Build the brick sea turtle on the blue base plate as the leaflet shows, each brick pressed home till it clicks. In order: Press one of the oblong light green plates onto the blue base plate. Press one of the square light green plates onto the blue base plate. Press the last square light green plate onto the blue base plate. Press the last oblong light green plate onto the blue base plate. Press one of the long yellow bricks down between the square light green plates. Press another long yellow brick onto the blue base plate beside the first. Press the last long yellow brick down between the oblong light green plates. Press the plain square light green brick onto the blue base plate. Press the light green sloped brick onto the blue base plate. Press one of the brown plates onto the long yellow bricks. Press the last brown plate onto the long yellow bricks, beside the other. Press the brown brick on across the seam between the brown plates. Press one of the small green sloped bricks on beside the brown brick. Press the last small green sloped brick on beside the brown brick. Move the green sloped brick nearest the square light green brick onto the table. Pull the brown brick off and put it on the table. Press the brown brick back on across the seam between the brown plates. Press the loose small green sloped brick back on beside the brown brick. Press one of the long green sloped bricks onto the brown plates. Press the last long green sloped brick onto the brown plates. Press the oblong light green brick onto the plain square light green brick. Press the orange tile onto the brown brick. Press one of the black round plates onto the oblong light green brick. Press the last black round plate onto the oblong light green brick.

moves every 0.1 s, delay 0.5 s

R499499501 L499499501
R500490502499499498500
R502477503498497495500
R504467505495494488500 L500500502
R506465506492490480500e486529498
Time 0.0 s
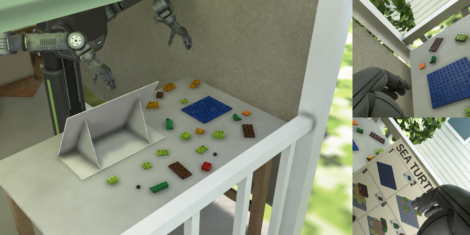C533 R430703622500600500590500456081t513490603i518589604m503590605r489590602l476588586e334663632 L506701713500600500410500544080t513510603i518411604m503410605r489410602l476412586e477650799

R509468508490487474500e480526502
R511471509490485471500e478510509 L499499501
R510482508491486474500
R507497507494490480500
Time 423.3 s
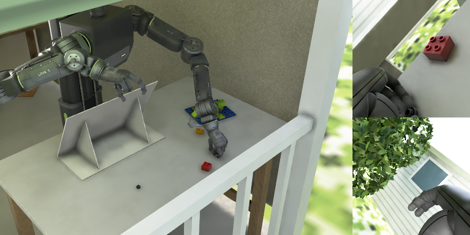C533 R469665535548587486583450476069t513499604i520580605m505580605r492534555l482533550e359667550 L544769590500600500445500583005t515474590i515450591m506463557r491466551l482467546e521689675

L509489575500498501500m500500499l500499499e508486570
L509492576501495501500i501505498r500499498e502488567
L508493575501489500500t500496499m500500498l500499499e496492566
L508494573501483500500l500500499e491495561
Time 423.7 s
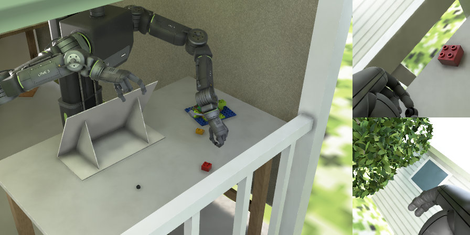C533 R469665535548587486583450476069t513499604i520580605m505580605r492534555l482533550e359667550 L545756599500600500445501583005t515474590i515450591m506463557r491466551l482467546e528679691

L508494571500477501500r500500499l500500499e487497557
L508494569500474501500m500499499e484497553
L508494568500473501500e482496548
L508495568501473500500
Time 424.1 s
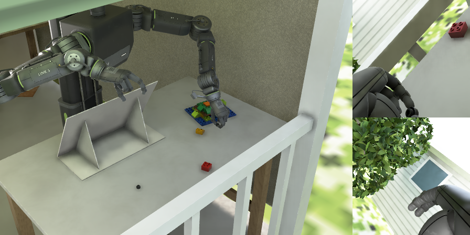C533 R469665535548587486583450476069t513499604i520580605m505580605r492534555l482533550e359667550 L548752622500600499443501582005t515474590i516450592m506463556r491465550l482466546e530676709

L508497569501474500500
L508500567501476500500
L506507553501481500500
L504514536501487500500
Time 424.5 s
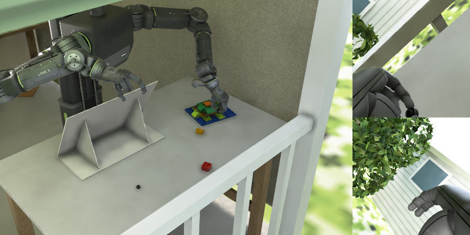C533 R469665536548587486583450476069t513499604i520580605m505580605r492534555l482533550e359667550 L551750649500600499422501562005t515474590i516451592m506463555r491465549l482466544e524674735

L502514518
L501509509t500497499i500503499
Lm500501501r500500501
Lm500501502l501500501
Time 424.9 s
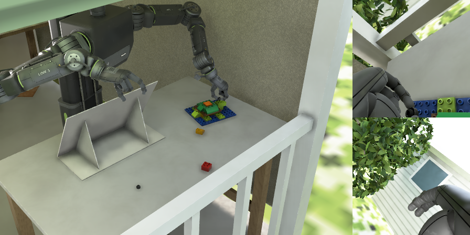C533 R469665536548587486583450476069t513499604i520580605m505580605r492534555l482533550e359667550 L554749670500600499408501539005t515474590i516451592m506462554r491465549l482466544e518673747

hold
Lm500500502r500500501
hold
hold
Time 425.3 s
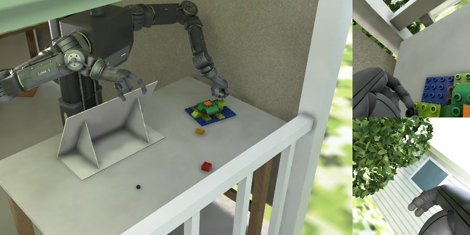C533 R469665535548587486583450476069t513499604i520580605m505580605r492534555l482533550e359667549 L555753679500600500404500528005t515474590i515450592m506462554r491465549l482466544e515674751

hold
L499501501499501497500
L498503501498503494500
L497506502497505491500
L497508501496505491500
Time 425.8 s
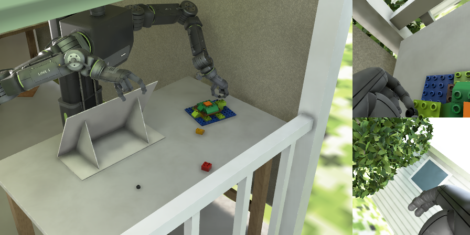C533 R469665536548587486583450476069t513499604i520580605m505580605r492534555l482533550e359667550 L555753680500600500404500528005t515474590i515450592m506463557r492465550l482466545e515674751

L497507501497504494500
L498506501
hold
L500502501
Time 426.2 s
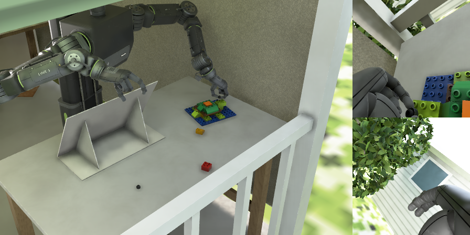C533 R469665536548587486583450476069t513499604i520580605m505580605r492534555l482533550e359667550 L555754680506600499405506531005t515474590i515450592m506463557r492465550l482466545e514674752

L500501501
hold
L500500500
hold
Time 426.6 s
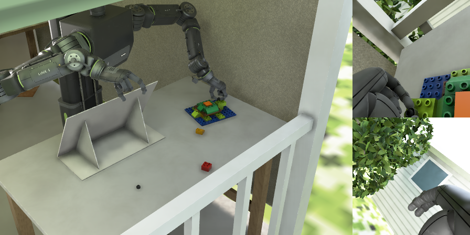C533 R469665536548587486583450476069t513499604i520580605m505580605r492534555l482533550e359667550 L554757680511599496407512534005t515474590i515450592m506463557r492465550l482466545e513676753

L501500499
L502500500500500501500
L502500500502500506500
L501500500504500511500
L501500499506500515500e510491489
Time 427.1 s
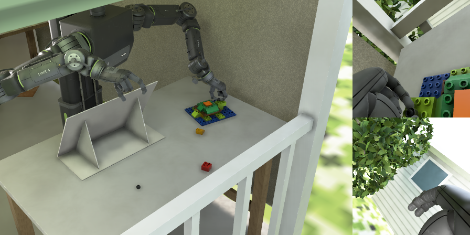C533 R469665536548587486583450476069t513499604i520580605m505580605r492534555l482533550e359667550 L555757680511599496407512534005t515474590i515450592m506463557r492465550l482466545e513676753

L501499499506500516500
L501499500504500511500
L500500500
L499501501500500498500
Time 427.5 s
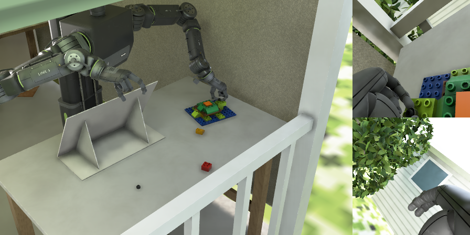C533 R469665536548587486583450476069t513499604i520580605m505580605r492534555l482533550e359667550 L555757680509600496406510534005t515474590i515450592m506463557r492465550l482466545e514676752

L498502501498500493500
L498503501497500490500
L498504501496500490500
L498505501497500493500t501497499i501504498
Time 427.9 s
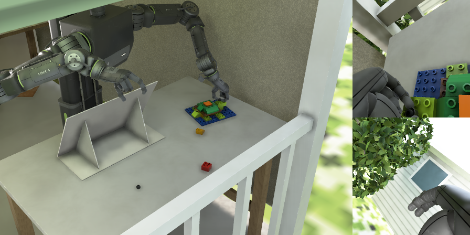C533 R469665535548587486583450476069t513499604i520580605m505580605r492534555l482533550e359667550 L555757679491600503406491534005t515475590i515451592m506463557r492465550l482466545e517673749

L498505501t501496499m500500499
Li501505498r500500499
Lm500500498l500500499
Lr500499498
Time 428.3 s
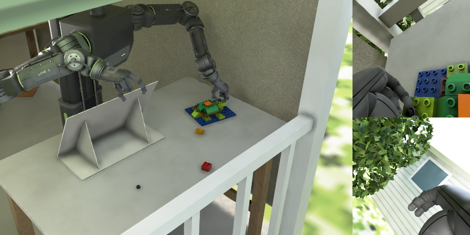C533 R469665536548587486583450476069t513499604i520580605m505580605r492534555l482533550e359667550 L555758679497600501406497534005t515475590i515451592m506463557r492465550l482466545e516674750

hold
Ll500500499
hold
L499499501
